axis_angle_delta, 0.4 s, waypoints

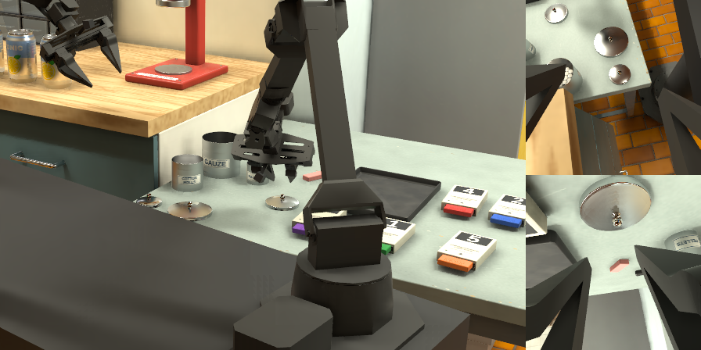R 464 -88 73, 65 20 -73, -33 94 -4, 32. L 317 240 241, 5 -71 -70, -93 22 -29, 66. Camera -840 -988 643, 76 55 -34, 60 -80 3

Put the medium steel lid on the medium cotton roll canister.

right position: 2.6 1.7 -4.7; rotation: 0.93 -0.34 0.11 2.6; gripper: 3.2
left position: 0.0 0.0 0.0
